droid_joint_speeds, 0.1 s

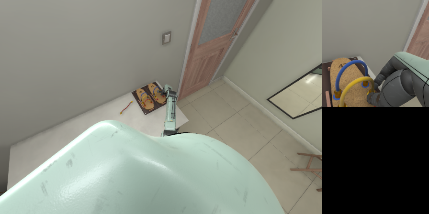R joints -37 20 69 16 -43 14, 567 474 871, -11 42 -90, 91 41 9, 2, tips 20 41 148, 22 70 150, 8 54 76, -14 52 68. Torso joints 758. Base. Head 43 60. Camera 78 45 1721, 37 34 -87, 68 -74 0

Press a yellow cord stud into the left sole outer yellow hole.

[0.04, -0.01, 0.03, 0.03, -0.03, -0.04, 0.98, 0.000, 0.000, 0.000, 0.000, 0.000, 0.000, 0.000, 0.000, 0.000, 0.000, 0.000, 0.000, 0.001, 0.000, 0.000, 0.00, 0.00, 0.00]
